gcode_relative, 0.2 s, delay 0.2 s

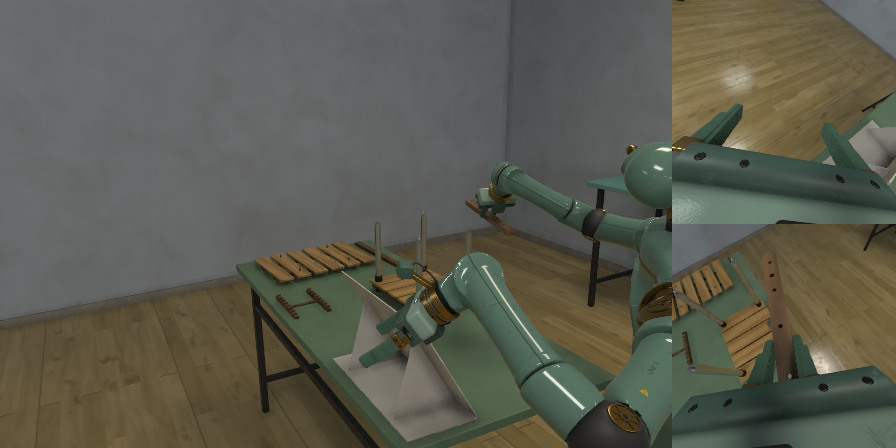R 596 -525 350, 40 -61 -69, -83 -56 1, 25. L 549 412 360, 77 16 -62, 20 -98 -1, 110. Base. Camera 168 1208 828, 47 -84 -28, -88 -48 -4

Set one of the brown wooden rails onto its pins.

T1 G91 G1 X0.0 Y0.0 Z0.0 A0.0 B0.0 C0.0 S14.7
M100 (base) -23.1 -42.6 4.7
